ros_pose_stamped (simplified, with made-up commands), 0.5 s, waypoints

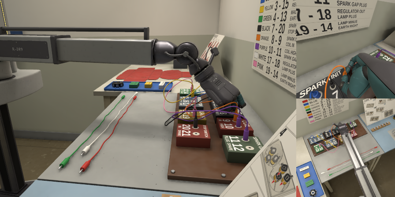R 988 -42 62, 31 45 -83, 66 -73 -15, 0, tips 18 37 103, 20 57 103, 7 33 77, -8 29 69, -18 31 62. Base. Camera 861 -760 314, -19 93 -30, 98 20 -2
pose: {position: {x: 0.9876, y: -0.0424, z: 0.0623}, orientation: {x: -0.901, y: -0.324, z: -0.233, w: 0.168}}
gripper: {position: 0.0000}
thumb: {thumb_x: 0.0184, thumb_y: 0.0368, thumb_z: 0.1035}
index: {index_x: 0.0203, index_y: 0.0573, index_z: 0.1035}
middle: {middle_x: 0.0068, middle_y: 0.0333, middle_z: 0.0766}
ring: {ring_x: -0.0084, ring_y: 0.0293, ring_z: 0.0693}
little: {little_x: -0.0177, little_y: 0.0308, little_z: 0.0618}
base: {forward: 0.0000, left: 0.0000, turn_left: 0.000}

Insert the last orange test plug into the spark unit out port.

pose: {position: {x: 0.9877, y: -0.0435, z: 0.0569}, orientation: {x: -0.904, y: -0.324, z: -0.226, w: 0.163}}
thumb: {thumb_x: 0.0203, thumb_y: 0.0583, thumb_z: 0.0894}
index: {index_x: 0.0233, index_y: 0.0384, index_z: 0.0889}
middle: {middle_x: 0.0068, middle_y: 0.0325, middle_z: 0.0705}
ring: {ring_x: -0.0083, ring_y: 0.0292, ring_z: 0.0635}
little: {little_x: -0.0167, little_y: 0.0308, little_z: 0.0581}
